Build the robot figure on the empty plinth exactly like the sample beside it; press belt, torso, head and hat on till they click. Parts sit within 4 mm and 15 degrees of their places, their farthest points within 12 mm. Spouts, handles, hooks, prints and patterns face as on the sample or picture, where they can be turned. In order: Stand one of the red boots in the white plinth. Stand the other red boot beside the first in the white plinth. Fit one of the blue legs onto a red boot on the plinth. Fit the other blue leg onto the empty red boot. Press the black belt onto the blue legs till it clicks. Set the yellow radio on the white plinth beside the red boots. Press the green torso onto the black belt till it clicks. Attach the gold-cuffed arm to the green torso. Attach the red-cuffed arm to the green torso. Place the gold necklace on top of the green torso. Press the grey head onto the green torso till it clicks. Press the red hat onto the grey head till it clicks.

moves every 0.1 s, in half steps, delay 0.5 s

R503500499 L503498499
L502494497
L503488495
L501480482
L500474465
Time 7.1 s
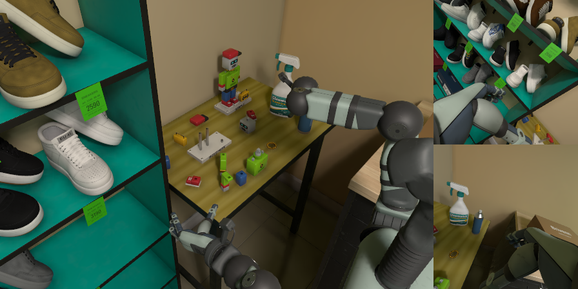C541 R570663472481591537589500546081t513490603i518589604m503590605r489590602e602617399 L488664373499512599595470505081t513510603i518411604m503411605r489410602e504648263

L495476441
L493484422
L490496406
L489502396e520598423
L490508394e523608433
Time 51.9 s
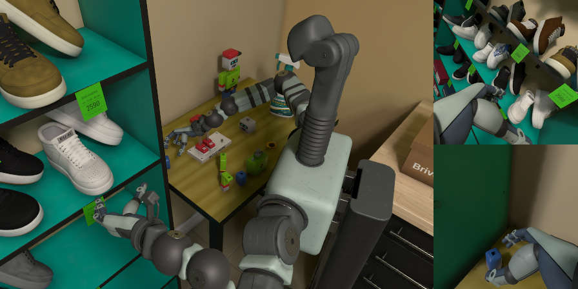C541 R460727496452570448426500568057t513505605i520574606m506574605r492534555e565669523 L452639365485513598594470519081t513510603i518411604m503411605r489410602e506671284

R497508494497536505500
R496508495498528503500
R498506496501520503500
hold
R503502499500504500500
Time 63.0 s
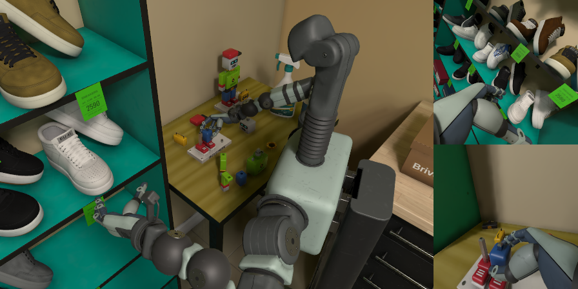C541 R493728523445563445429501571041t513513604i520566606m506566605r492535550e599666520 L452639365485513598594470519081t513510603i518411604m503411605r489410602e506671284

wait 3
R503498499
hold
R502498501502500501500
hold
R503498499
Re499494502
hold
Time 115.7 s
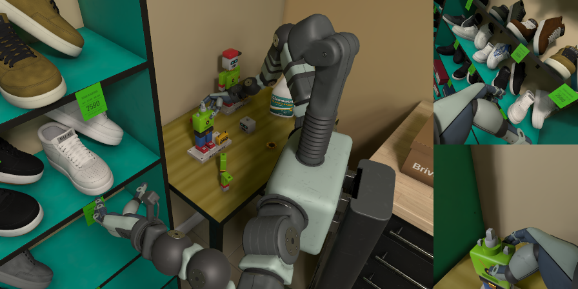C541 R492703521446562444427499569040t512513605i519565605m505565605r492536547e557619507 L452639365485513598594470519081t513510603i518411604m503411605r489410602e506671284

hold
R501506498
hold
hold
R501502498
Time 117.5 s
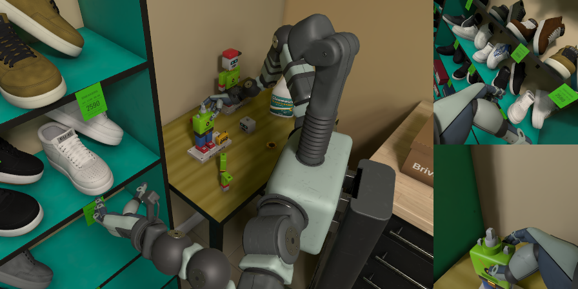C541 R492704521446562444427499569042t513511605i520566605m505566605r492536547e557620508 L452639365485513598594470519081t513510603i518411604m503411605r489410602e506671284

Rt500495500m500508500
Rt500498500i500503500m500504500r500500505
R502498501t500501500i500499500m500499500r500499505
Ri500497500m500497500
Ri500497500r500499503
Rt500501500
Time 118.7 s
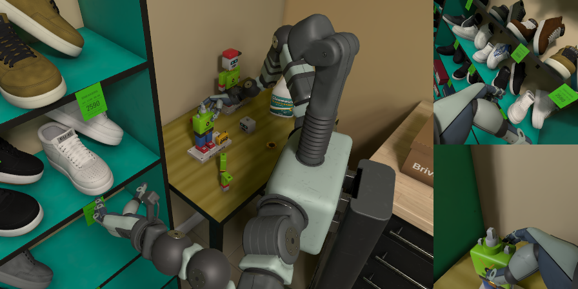C541 R492704521446562444427499569053t513506605i519572605m505572605r492534555e557620508 L452639365485513598594470519081t513510603i518411604m503411605r489410602e506671284

R523430511505492496500
R523422493509484493500
R525430466513478489500
R526458444514472488500
R524490428516470489500
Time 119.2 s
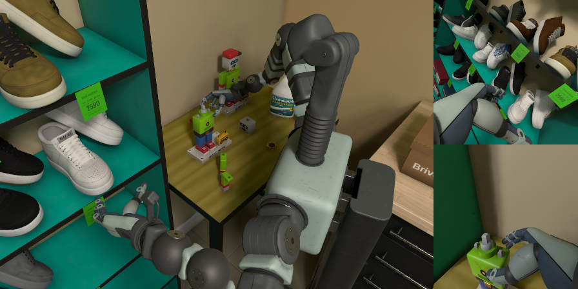C541 R495698525446563444427499568053t513507605i519572605m505572605r492534555e561616506 L452639365485513598594470519081t513510603i518411604m503411605r489410602e506671284

R521520422518470490500
R518540422518470490500
R517554429518470490500
R514560434518470492500e448510486
R512566437520470493500
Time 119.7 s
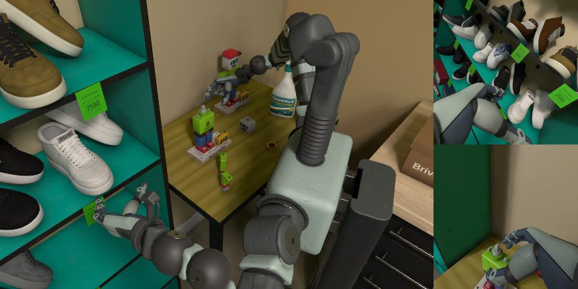C541 R503685513466575443413499549053t513507605i519572605m505572605r492534555e561604493 L452639365484513598594470519081t513510603i518411604m503411605r489410602e506671284

R509570441520470493500
R507570448519472495500
R507570457518474497500
R506564466515478497500
R504556477510484499500
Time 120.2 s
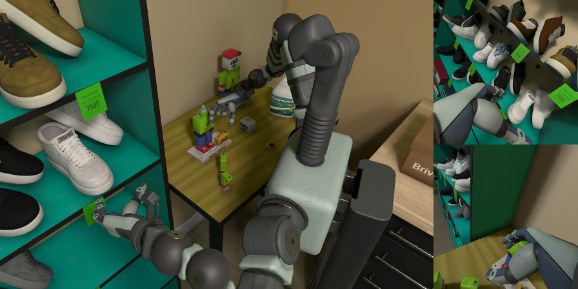C541 R506699496485585450404499526053t513507605i519572605m505572605r492534555e549604487 L452639365485513598594470519081t513510603i518411604m503411605r489410602e506671284

R504544486505492499500
R502530492503496499500
R502516497
hold
hold
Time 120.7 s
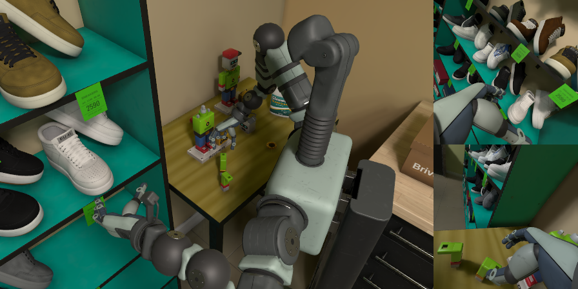C541 R508717486498592461400500505053t513507605i520572605m505572605r492534555e538612489 L452639365485513598594470519081t513510603i518411604m503411605r489410602e506671284

hold
R503502499t500503500i500497500m500497500
R503508499t500504500i500495500m500495500
R503512499499498502500t500504500
R503514499t500504500i500495500m500495500
R502518497t500504500i500495500m500495500
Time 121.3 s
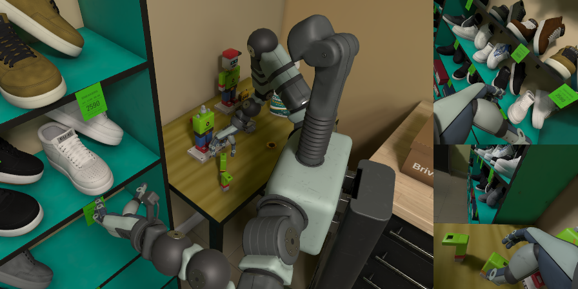C541 R508722485499593462400500503053t513507605i520572605m505572605r492534555e536616491 L452639365485513598594470519081t513510603i518411604m503411605r489410602e506671284

R503520495t500504500
R503520495t500504500
R502514497t500509499i500495500m500495499r500500499
Rt499500500i500499500m501500500r500500501
Rt499500500r500500501
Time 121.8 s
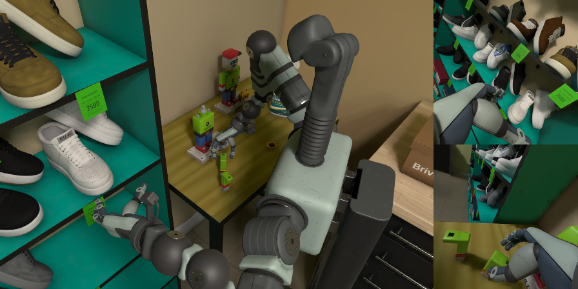C541 R508725484499592462400500502041t513512605i519565605m505566605r492534555e535619494 L452639365485513598594470519081t513510603i518411604m503411605r489410602e506671284

Rt500498500r500500501
Rt500499500
Rt500502500i500498500m500498500
Rt500505500i500495500m500495500
hold
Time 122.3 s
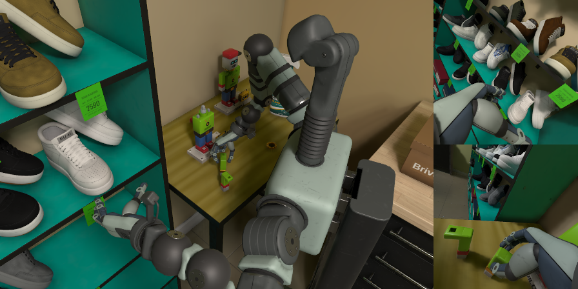C541 R508728483499592462400500502034t512516604i519562605m506563605r492534556e534622495 L452639365485513598594470519081t513510603i518411604m503411605r489410602e506671284

Rt500505500i500495500m500495500
Rt500504500i500495500m500495500
Rt500504500i500495500m500495500
Rt500499500m500495500
Rt500503499i500498499m500499499r500500499
Rt501509498i500497499m499497499r500500498
Rt502516496i500495498m499496498r500500497
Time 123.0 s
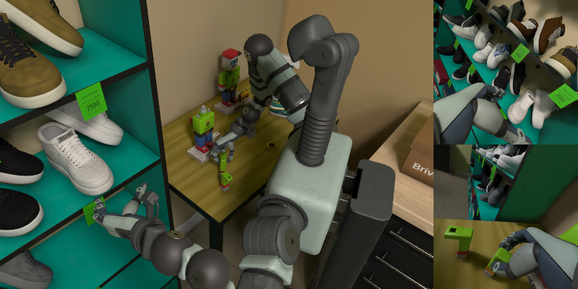C541 R508728483499592462400500502023t513521604i519557605m506558605r492534556e534621495 L452639365485513598594470519081t513510603i518411604m503411605r489410602e506671284

Rt502516496i499494498m499494498
Rt501515496i499492498m500493497r500500498
Rt501514496r500500498
Rr500500498
Rr500500498
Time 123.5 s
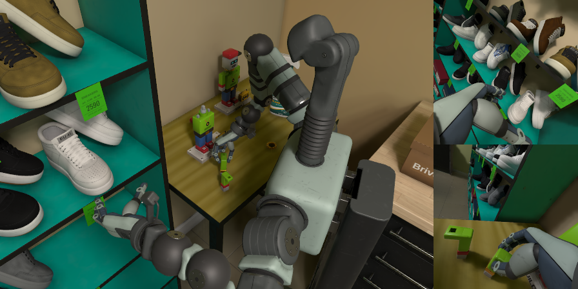C541 R508728483499592462400500502020t513522604i520554605m505555605r492534555e534621495 L452639365485513598594470519081t513510603i518411604m503411605r489410602e506671284

hold
Rr500500498e524494514
Re555488532
Re573488541
R503500502r500501498e578494541
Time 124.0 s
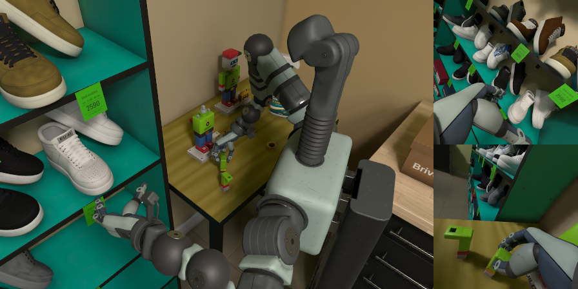C541 R508728483499592462400500502019t513523604i520554605m506555605r492534551e534621495 L452639365485513598594470519081t513510603i518411604m503411605r489410602e506671284

R503500502e576502540
Re577510539
Re576516536
Rr500501499e577524534
Re576532533
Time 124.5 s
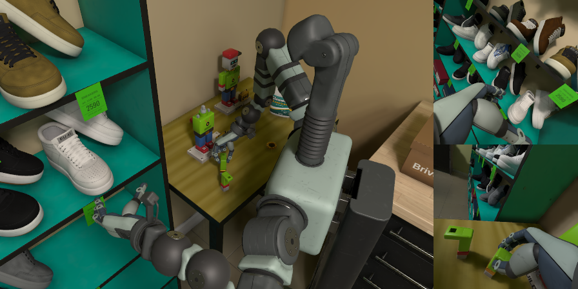C541 R508728483499592462400499503019t513523604i520554605m506555605r492534549e547619503 L452639365485513598594470519081t513510603i518411604m503411605r489410602e506671284

Re571538530
Re570544527
Re563548523
R503492499
R503484502
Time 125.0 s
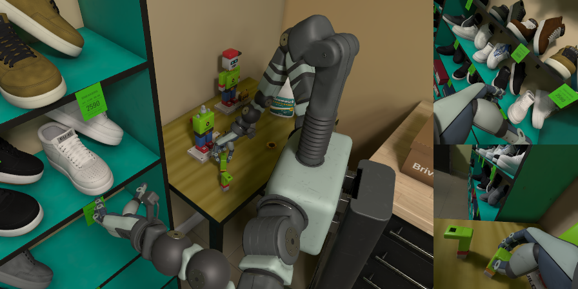C541 R508728483499592462400499502019t513523604i520554605m506555605r492536547e568625513 L452639365485513598594470519081t513510603i518411604m503411605r489410602e506671284

R514478508500496500500
R527472518500490500500e521466480
R532470524500478500500e515462479
R530474527500468500500
R523478528500464500500
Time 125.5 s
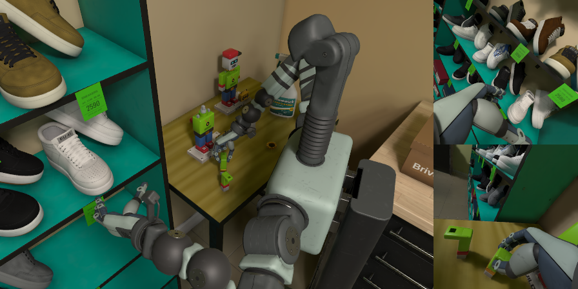C541 R508726484499592462400499502019t513523604i520554605m506555605r492536547e580632517 L452639365485513598594470519081t513510603i518411604m503411605r489410602e506671284

R519480527500462500500
R515478525500462500500
R515478525500462500500
R515478525500462500500
R514478524500462500500
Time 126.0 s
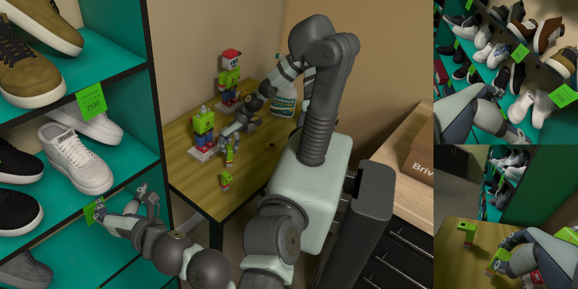C541 R515720490507592462402499481019t513523604i520554605m506555605r492536547e584624513 L452639365485513598594470519081t513510603i518411604m503411605r489410602e506671284

R509478524500462500500
R508478526500462500500
R507478527500462500500
R505478526500462500500
R505478526500462500500
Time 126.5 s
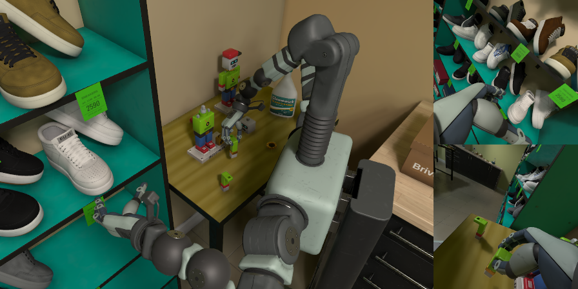C541 R519715497519593467414499448019t513523604i520554605m506555605r492536547e578621511 L452639365485513598594470519081t513510603i518411604m503411605r489410602e506671284

R503478527500462500500
R503478527500462500500
R501478526500462500500
R500478528500464500500
R500478528500462500500
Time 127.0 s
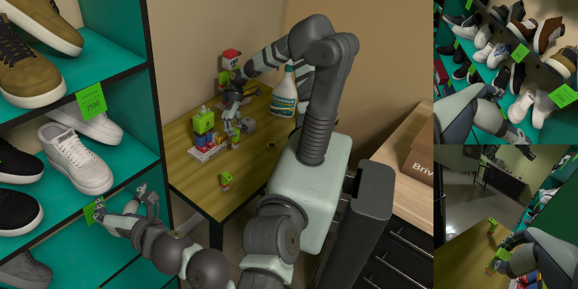C541 R520709505529593476438499422019t513523604i520554605m506555605r492536547e568619509 L452639365485513598594470519081t513510603i518411604m503411605r489410602e506671284

R498478527500462500500
R496478526500462500500
R494480526502462501500
R494480526502464501500
R492480525501464498500
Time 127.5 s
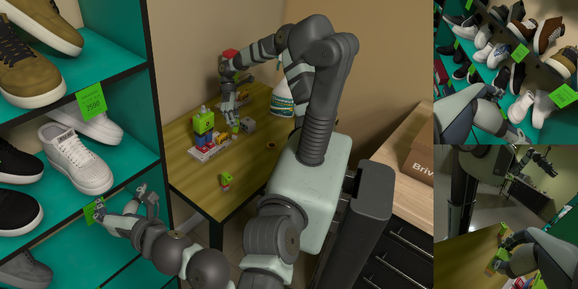C541 R520704513535593487468499405019t513523604i520554605m506555605r492536547e556619506 L452639365484513598594470519081t513510603i518411604m503411605r489410602e506671284

R492480525501462498500
R489482526500462500500
R486482524500462500500
R482484522500462500500
R481486521500462500500
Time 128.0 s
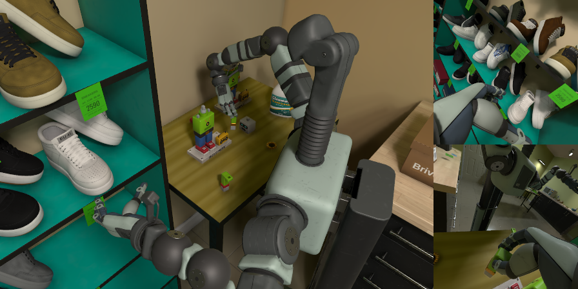C541 R518698521537593501506499400019t513523604i520554605m506555605r492536547e545620502 L452639365484513598594470519081t513510603i518411604m503411605r489410602e506671284

R478488517500464500500
R475490515502462501500e462516478
R471494511502462501500e460516477
R469498505500462500500e464518479
R466504499500466500500
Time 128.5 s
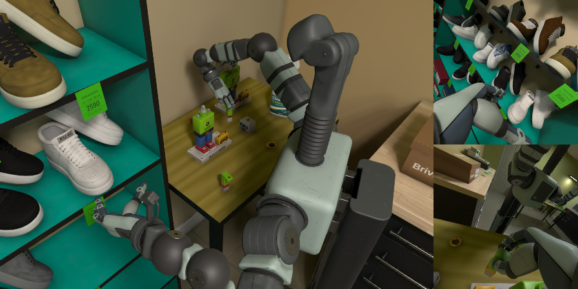C541 R513694527535593513536499407019t513523604i520554605m506555605r492536547e535623499 L452639365484513598594470519081t513510603i518411604m503411605r489410602e506671284

R463508492500472500500
R469510489500482500500
R480508491
R491504495
hold
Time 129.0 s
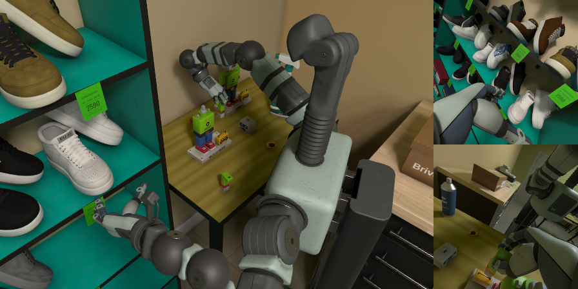C541 R504693530528593524565499424019t513523604i520554605m506555605r492536547e526627493 L452639365484513598594470519081t513510603i518411604m503411605r489410602e506671284

R504500500t502514496i498491497m500494498
hold
hold
hold
hold
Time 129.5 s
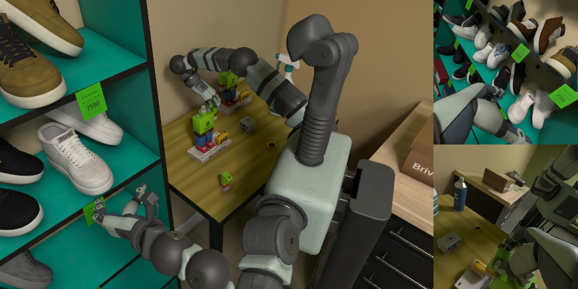C541 R499695528527593526571499430019t513523604i520554605m506555605r492536547e523630491 L452639365485513598594470519081t513510603i518411604m503411605r489410602e506671284

R501502498499500502500
R499504497
R499506497499502502500
R499508497
R501508498
R503508499
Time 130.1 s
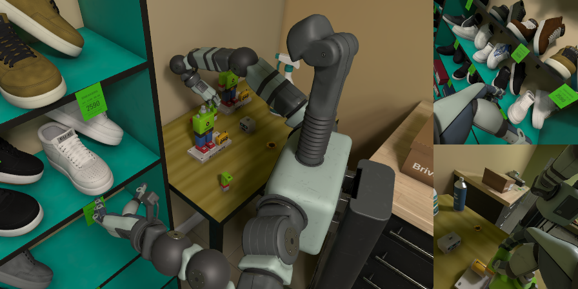C541 R499695528526593526571499430019t513523604i519554605m506555605r492536547e523631491 L452639365485513598594470519081t513510603i518411604m503411605r489410602e506671284

R504510500
R504510500
R504508500
R503508499
R503508499
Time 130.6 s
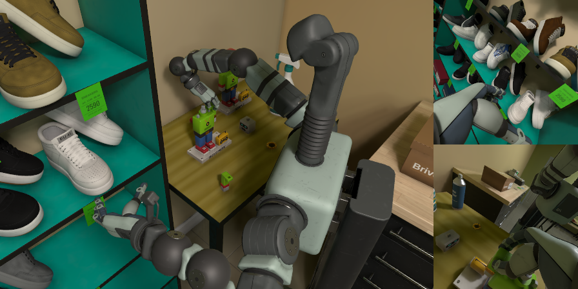C541 R498697527526593525570500429019t513523604i519554605m506555605r492536547e522632492 L452639365485513598594470519081t513510603i518411604m503411605r489410602e506671284

R503506499
hold
hold
hold
hold
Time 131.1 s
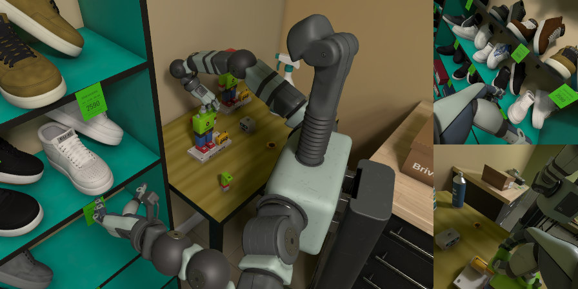C541 R498700527526593525570499429019t513523604i519554605m506555605r492536547e522633492 L452639365485513598594470519081t513510603i518411604m503411605r489410602e506671284

hold
R504502500
hold
Rt501515496i499492498
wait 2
Rt500509498i500495499m499497499
Rt500502500i500499500m500499500
Rt500499500i500501500m500501500
hold
Rt500499500i500501500m500501500
Ri500501500m500502500
Rt500496500i500504500m500505500
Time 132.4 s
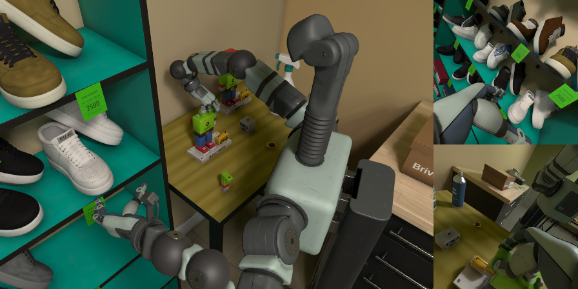C541 R498700527526593525570500429020t513522605i520555606m506555605r492536547e522633492 L452639365485513598594470519081t513510603i518411604m503411605r489410602e506671284

Rm500506500
hold
Rt500499500m500502500
Ri500501500r500499503
Rt500501500r500498505
Rr500498507
hold
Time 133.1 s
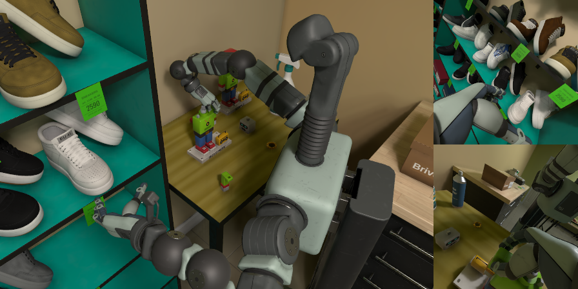C541 R498701527526593525570499429029t513518605i520559606m506560605r492536547e522633492 L452639365485513598594470519081t513510603i518411604m503411605r489410602e506671284

Rr500500504
R503496499t500498500i500503500m499502501
R503488499
R503474499m499502500
R503458499500504500500
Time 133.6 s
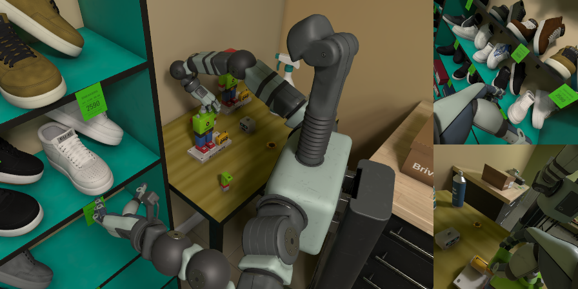C541 R498700527526593525570500429030t513518605i520560606m506561605r492534553e522633492 L452639365485513598594470519081t513510603i518411604m503411605r489410602e506671284

R498448496500510500500t500499500
R492452490499522502500
R488462488499532502500
R490476489499536502500
R492484490500538500500
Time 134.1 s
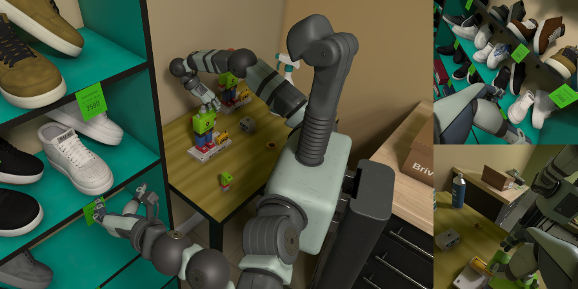C541 R498695527526593525570500428034t513516605i520563606m505563605r492534555e523631492 L452639365485513598594470519081t513510603i518411604m503411605r489410602e506671284

R493486491500538500500
R495486492499538502500e507504509
R496486491499538502500
R495486488499538502500
R495486488499538502500
